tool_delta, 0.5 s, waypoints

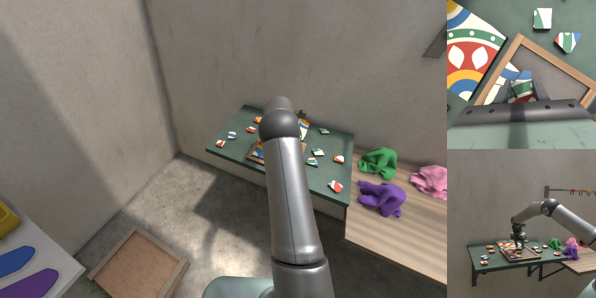R 314 611 685, 34 94 6, 15 1 -99, 45. Camera 664, 0 70 72, 100 0 0

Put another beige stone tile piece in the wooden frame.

R491494508500500500495
